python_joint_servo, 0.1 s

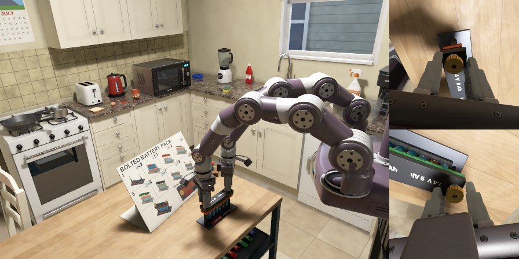R joints -27 54 26 63 0 38 13, 487 32 115, -1 0 -100, 25 -97 0, 35. L joints -2 53 26 66 0 35 -127, 535 176 116, -1 0 -100, 78 -63 0, 35. Torso joints 885. Base. Camera 117 982 831, 44 -80 -40, -89 -46 -5
right.servo_j([-0.478, 0.941, 0.451, 1.104, 0.002, 0.656, 0.226])
right.gripper.move(0.035)
left.servo_j([-0.029, 0.921, 0.451, 1.154, -0.001, 0.618, -2.222])
left.gripper.move(0.035)
torso.move(0.885)
base.move(0.000, 0.000, 0.000)

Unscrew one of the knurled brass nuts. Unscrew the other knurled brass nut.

right.servo_j([-0.478, 0.945, 0.448, 1.101, 0.000, 0.663, 0.647])
right.gripper.move(0.021)
left.servo_j([-0.029, 0.921, 0.451, 1.154, -0.004, 0.618, -2.647])
left.gripper.move(0.021)
